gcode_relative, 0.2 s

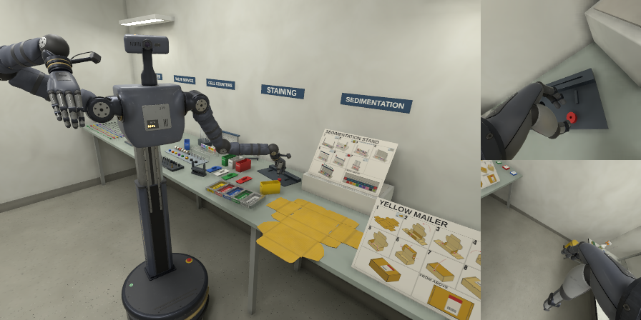R 425 -331 600, 0 0 -100, 100 0 0, 96, tips 15 -12 123, 21 106 124, 4 106 125, -13 107 122, -28 104 102. L 149 782 61, 0 0 -100, 36 -93 0, 33, tips 15 -23 124, 24 -71 125, 6 -71 125, -10 -40 66, -22 -39 59. Base. Camera 1329 -379 777, -76 54 -36, 57 82 2

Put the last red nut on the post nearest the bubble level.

T2 G91 G1 X0.2 Y-1.3 Z-10.3 A-0.1 B0.1 C3.2 S32.8
